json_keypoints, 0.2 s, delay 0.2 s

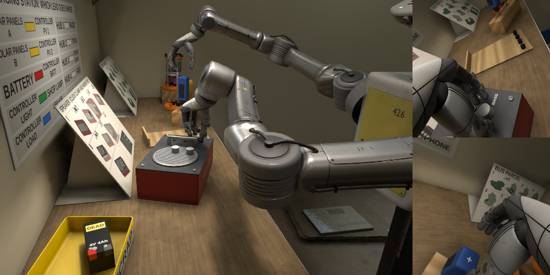R 635 -684 1094, 1 2 -100, 92 -38 0, 70, tips 12 8 134, 25 94 136, 7 94 135, -11 94 132. L 582 -226 940, 0 -6 -100, -53 85 -6, 34, tips 15 -26 134, 25 -76 136, 6 -76 136, -11 -44 66. Base. Camera 615 645 1271, -7 -93 -36, -100 6 2
{"right": {"points": [633.8, -686.6, 1214.4, 593.6, -666.5, 1094.3, 677.1, -701.0, 1094.5], "thumb": [11.5, 7.6, 133.8], "index": [24.5, 93.9, 135.5], "middle": [6.8, 94.3, 135.3], "ring": [-11.4, 94.0, 131.6]}, "left": {"points": [581.2, -218.6, 1059.5, 567.5, -203.4, 938.3, 595.9, -248.7, 941.2], "thumb": [14.5, -25.8, 133.8], "index": [25.5, -75.5, 135.5], "middle": [6.4, -75.7, 135.5], "ring": [-10.6, -44.0, 66.5]}, "base": [0.0, 0.0, 0.000]}

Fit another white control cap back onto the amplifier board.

{"right": {"points": [633.7, -686.6, 1214.6, 593.5, -666.4, 1094.5, 677.0, -700.9, 1094.7], "thumb": [11.7, 7.4, 133.8], "index": [24.6, 94.6, 135.5], "middle": [6.8, 94.2, 135.4], "ring": [-11.2, 93.9, 131.5]}, "left": {"points": [581.7, -217.6, 1068.2, 567.8, -202.1, 947.0, 596.6, -248.1, 950.0], "thumb": [14.4, -25.4, 133.9], "index": [25.3, -76.7, 135.6], "middle": [6.4, -76.0, 135.6], "ring": [-10.6, -43.5, 71.1]}}
